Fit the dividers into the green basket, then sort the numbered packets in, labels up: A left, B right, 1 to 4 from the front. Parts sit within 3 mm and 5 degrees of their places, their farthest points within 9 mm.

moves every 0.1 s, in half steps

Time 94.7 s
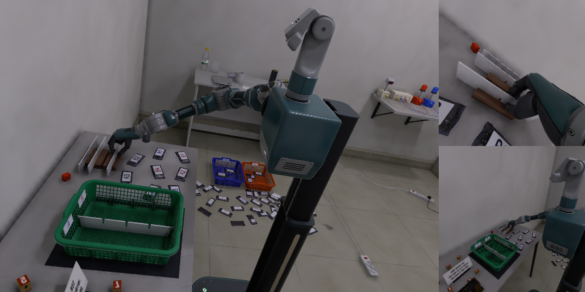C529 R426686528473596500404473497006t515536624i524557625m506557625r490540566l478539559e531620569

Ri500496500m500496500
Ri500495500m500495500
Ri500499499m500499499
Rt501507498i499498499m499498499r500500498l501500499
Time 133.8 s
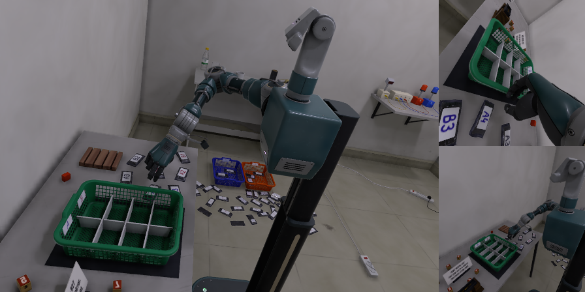C529 R475668474470595506474498404014t515532624i524561625m506561625r490540566l479539560e519599569

R498574545504480499500
R500568535502490500500
R499550520
R501526508
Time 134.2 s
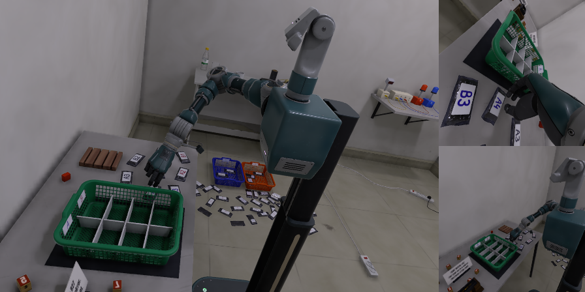C529 R474681482470595505482499402014t515532624i524561625m506561625r490540566l479539560e522601571

R502508502
hold
R504500497
hold
Rt500495501i500507502m500497497
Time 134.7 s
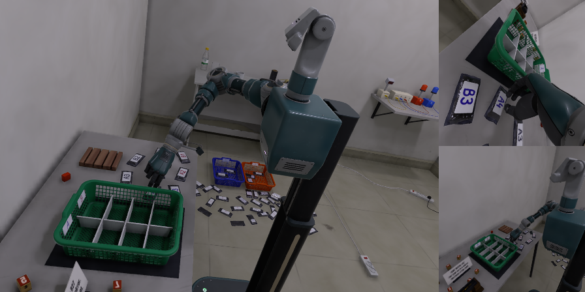C529 R474682482470595505482500402014t515532624i524561625m506561625r490540566l479539560e522601571

Rt499482502i498521503m499486485
Rt499467501i495534501m499482468
Rt500464498i492535496m501489460
Rt501473496m501497470
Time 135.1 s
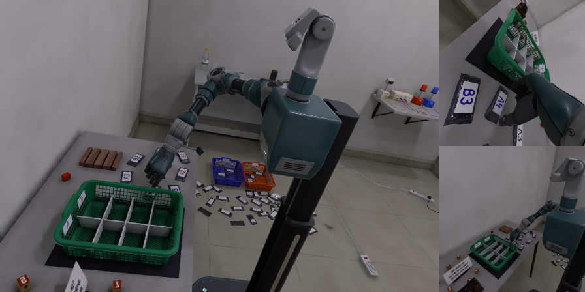C529 R474682482470595505482500402059t514497625i517599626m506543586r490540566l479539560e522601571

Ri496510497m501499485
Rm500499494
Rm500500495
Rt500499500
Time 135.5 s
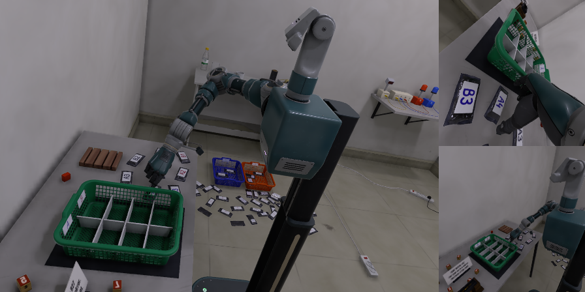C529 R474682482470595505482500402071t515488623i515605624m506543575r490540566l479539560e522601571

hold
R502504498
R500518498
R498532498
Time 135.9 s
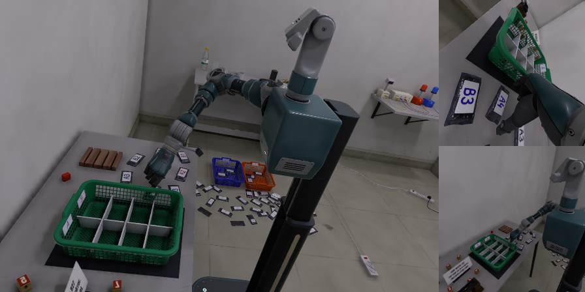C529 R474684482470595505482500402072t515488623i515606624m506544574r490540566l479539560e522602570

R498536498e490512490
R500534498
R502526498
R504522497
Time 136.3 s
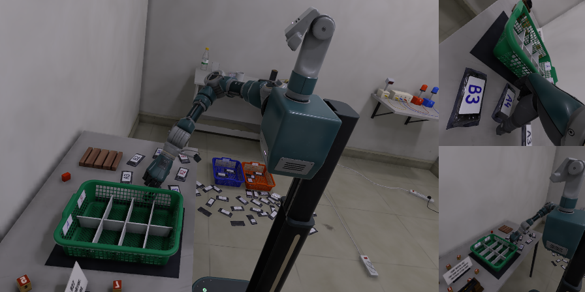C529 R473691482470595505482500402072t515488623i515606624m506544574r490540566l479539560e521605569

hold
R502504498
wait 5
Rt500503501i500497501
Rt500511502i500489502
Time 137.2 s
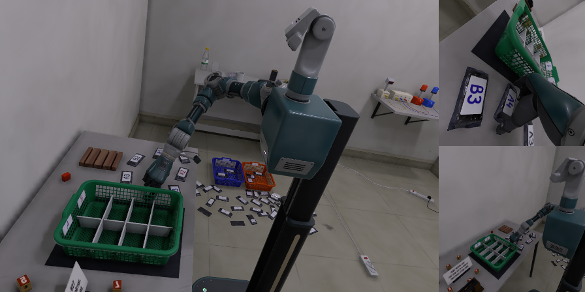C529 R473692482470595505482500402069t515489623i515604624m506544574r490540566l479539560e521606568

Rt500516501i500484501
Ri500486500
Rt500501501i500498501
Rt500501502i500500502m500500498r500500498l500500498
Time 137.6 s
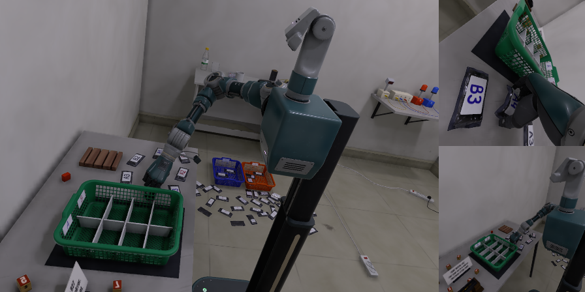C529 R473692482470595505482500402054t515499625i515592626m506544574r490540566l479539560e521606568

Rt500501501m500500497r500500497
Rt500508500i500492500m500500497l500500497
Rm500500497r500500497
Rr500501498l501501498
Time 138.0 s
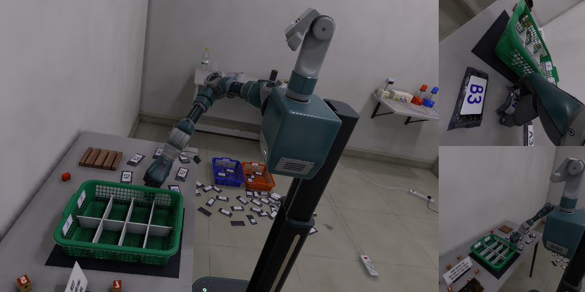C529 R473692482470595505482500402045t515505626i515587626m506544570r490540562l478539557e521606568

R502498498
Rt500504500i500497500
R502496498t500505500i500495500m500500499r500500499l500500499
Rt500506500i501494500m500500498r500500498
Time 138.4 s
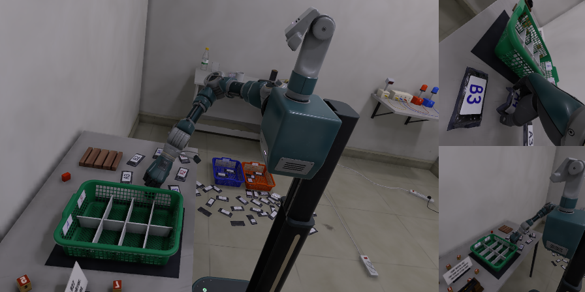C529 R473692482470595505482500402040t515508625i515583626m506544569r490541561l479540555e521606568

R502496498t500507499i501493499m500500498l500500498
R502496498t501509499i501492499m500500498r499501498
Rt501513498i501488498m500500498l500501498
R502496500t501515498i501486498m500501498r500501498
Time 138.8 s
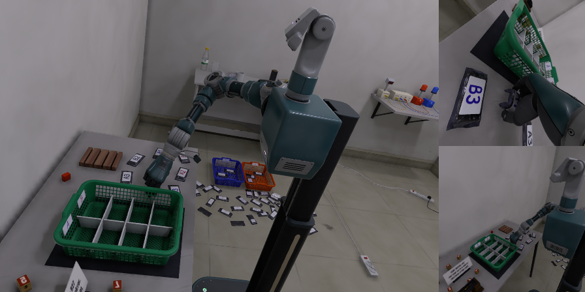C529 R473691482470595505482500402024t516519624i516573625m506544566r490542559l478541553e520605568

Rt500513498i500487498m500501498r500501498l500501498
Rt500507499i500493499m500501498r500501498
Rt499501500i499499500
Rm500499501r500500501l501499501
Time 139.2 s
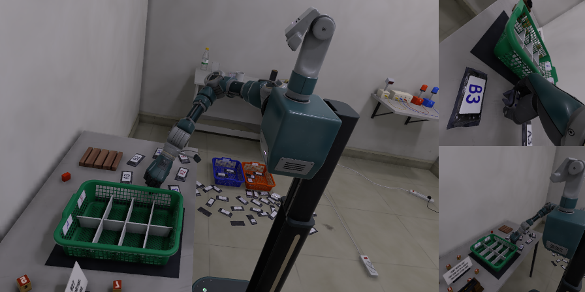C529 R473691482470595505482500402016t516525623i516567624m506545564r490543557l478542552e521605569

Rm500499502r500499502l501499502
Rm500499503r500499503l501499503
Rt500500501i500500501m500499504r500499503
Rr500499503l500499502
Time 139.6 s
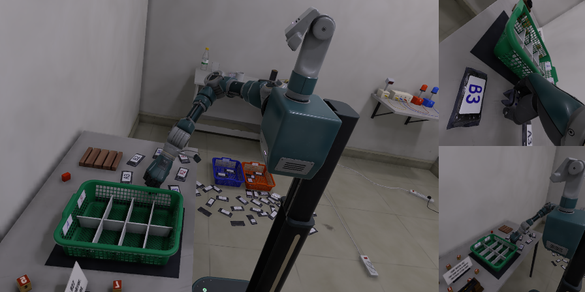C529 R473691482470595505482500402018t515524624i515570625m506543568r490541560l479540555e521605569

Rm500500504l500499502
Rt500500499i500499500r500499502l500499502
R502488498t500500499m500500503r500500502l500500502
R502470498r500500502
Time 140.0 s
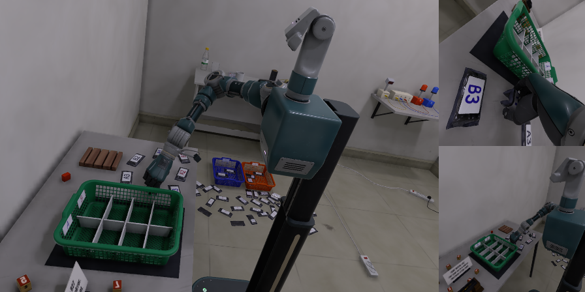C529 R473690482469595505482500402020t515522624i515571626m506543570r490541563l478539557e521605569

R502448498
R504430497t500501500l501500501
R499412492m500501502r500500501
R493402483500498500500
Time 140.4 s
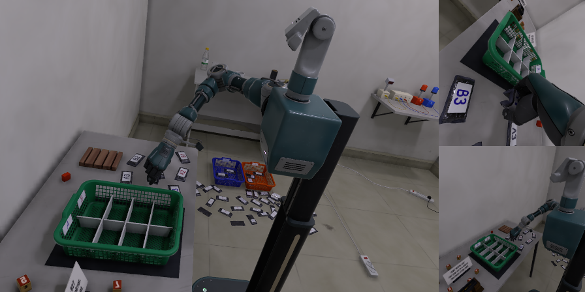C529 R473674481469595505482499402021t515521624i515571626m506543571r490541564l479539558e522598571

R481410461502496500500
R467432437504494499500e443468461
R455460414504494499500e423480440
R449484403502492500500e418492425
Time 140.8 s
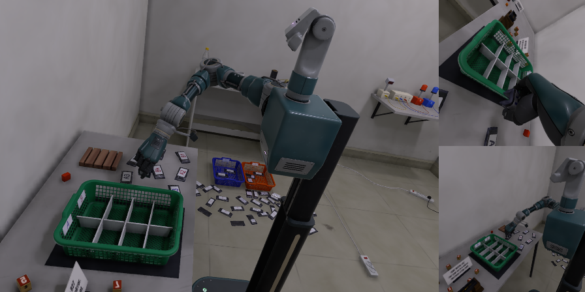C529 R467662471470595505486501401021t515521624i515571626m506543571r490541565l479539558e512591564

R448496401502492500500
R449500403502492502500
R449500403502492502500
R450500401502490502500
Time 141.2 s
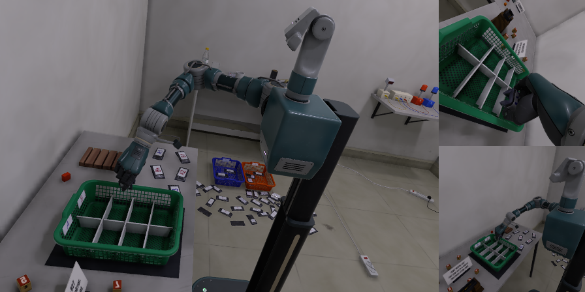C529 R454662448470595505492503400021t515521624i515571626m506543571r490541565l479539558e497592546

R448500399502490502500
R448500401502492502500e456500398
R448500401502492502500
R448498401502492502500
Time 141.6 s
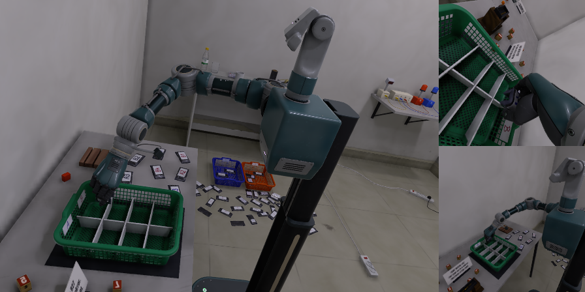C529 R443662428470595505499504400021t515521624i515571626m506543571r490541565l479539558e487592525

R454514409502492502500
R460536422502492502500
R474558446
R487572472
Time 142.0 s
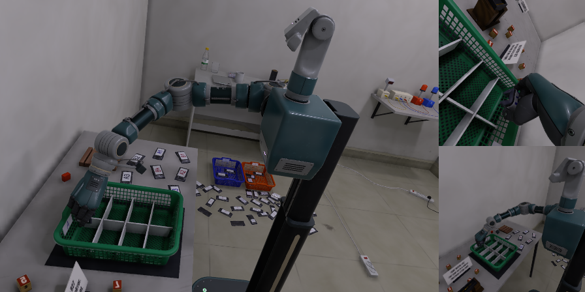C529 R436670413470595505503506400021t515521624i515571626m506543571r490541565l479539558e485600506

R498576490
R502570500e509542480
R504556499e510532486
R502544500e508528486
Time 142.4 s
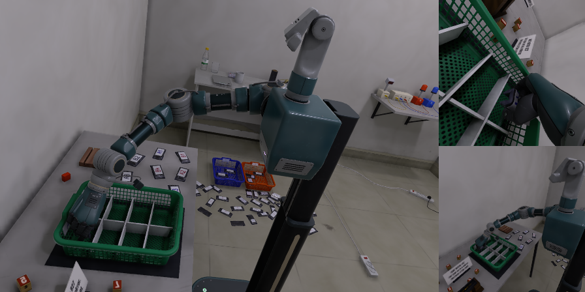C529 R435684413469595505503506400021t515521624i515571626m506543571r490541565l479539558e487608501

R504536497500498500500e507526485
R502532500
R504522499
R502510500
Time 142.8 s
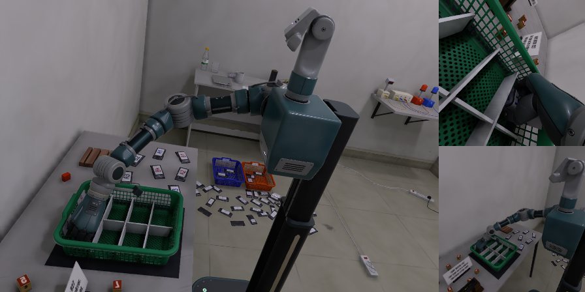C529 R435690413469595504504506400021t515521624i515571626m506543571r490541565l479539558e488612499

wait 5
R502502500
hold
hold
R504498499
R504496497500502500500
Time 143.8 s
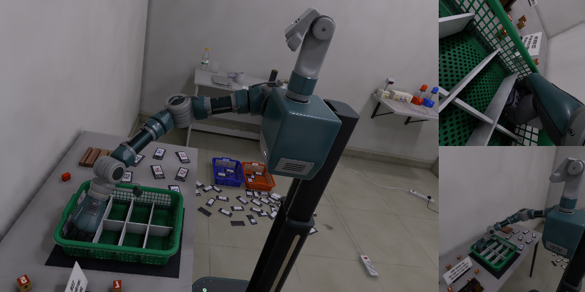C529 R435690413469595504503505400021t515521624i515571626m506543571r490541565l479539558e488613499

R504496497
R504496497
hold
hold
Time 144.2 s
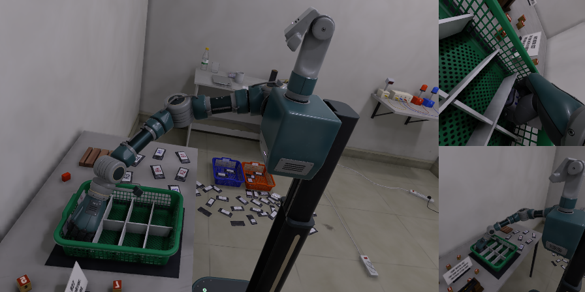C529 R435689413469595504503505400021t515521624i515571626m506543571r490541565l479539558e488612499

Ri500499499
Rt500501500i500499500m500500501
Rt500499500i500501500m500500501
Rt500499500i500501500m500501500
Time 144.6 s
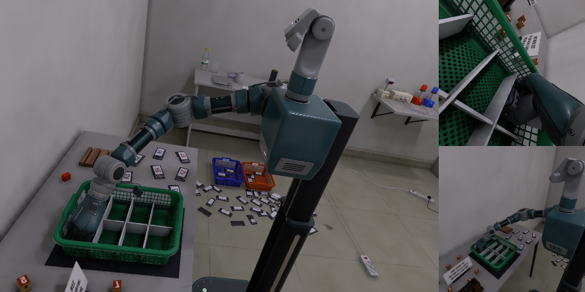C529 R435689413469595504503505400023t515520624i515573626m506543572r490541565l479539558e488612499

Rt500498500i500501500m500500499
Rt500498500i500501500m500500499
Rt500495500i500506500m500500501
Rt500489500i500512499m500500502r500500501l500500501
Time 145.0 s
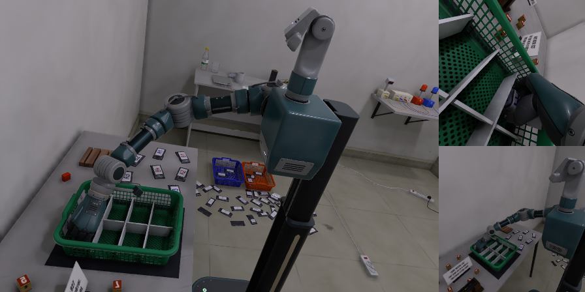C529 R435689413469595504503505400029t515516624i515577626m506544571r490541565l479539558e488612499

Rt500482499i501518498m500500503
Rt500479498i501519498
Rt500483498i501515498
Rt500492499i500505500
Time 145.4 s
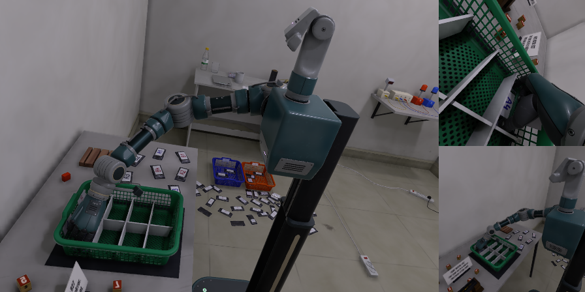C529 R435689413469595504503505400055t515499624i516594625m506544574r490541566l479539559e488612499

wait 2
Ri499503499
hold
Rt500495499i499502499
Rt500501500i500498500
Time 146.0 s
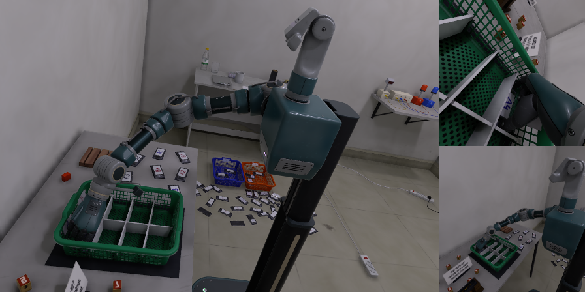C529 R436689413469595504503505400057t515497624i515594625m506544574r490541566l479539559e488612499

R502498502t500505500i500495500
Rt500506500i500495500
R502498502t500506500i500496500
Ri500495501
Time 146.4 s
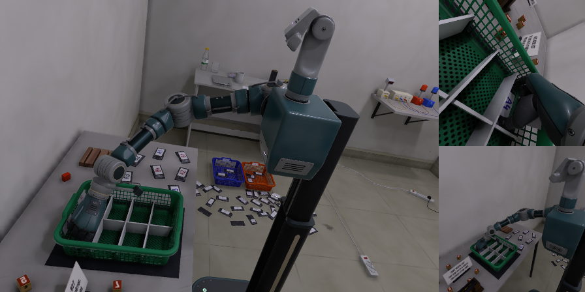C529 R436689413469595504503505400049t515503624i515590625m506544574r490541566l479539559e488612500

Rt500505501i500494501m500500498r500500498l500500498
Rt500505500i500493500m500500497r500500497
Rm500500497l500500497
Rt501504500i501497500m500500497r500500497
Rt501504500i501496500
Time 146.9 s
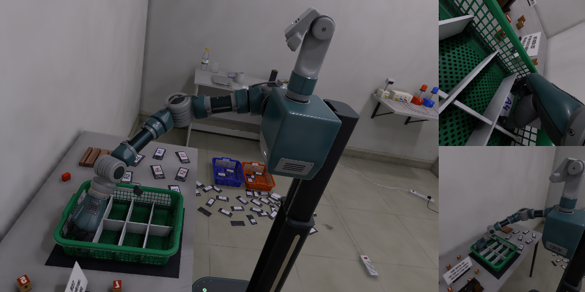C529 R435689413469595504503505400045t515505624i515586625m506544570r490541562l478539556e488612500

Rr500500499
Rt500503500i500497500r500500501
Rm500500501l501500501
R504502497t500502500m500500502r500500502
Ri500498500l500500501
Rm500500502l500500501
Rr500500501l500500501
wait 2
R505500495l500500501
R505500493t501502500m500500501r500500501
